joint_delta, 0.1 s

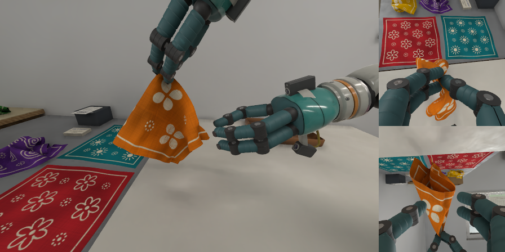R joints 56 60 -56 109 -49 36 21, 416 -17 957, -1 94 -34, -100 -1 0, 42, tips 0 -30 146, 12 29 147, -12 29 147. L joints 142 25 -117 96 -63 87 70, 424 80 1051, 16 60 -79, 98 -17 7, 0, tips 0 7 143, 12 -6 145, -12 -7 145. Torso joints 472. Base. Head 8 24. Camera 199 13 1057, 91 13 -41, 14 -99 0

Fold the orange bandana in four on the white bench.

R498504503503502502499503t500499500i500501500m500501500 L507510505530474483481500t500492496i500507497m500507497 B500500500
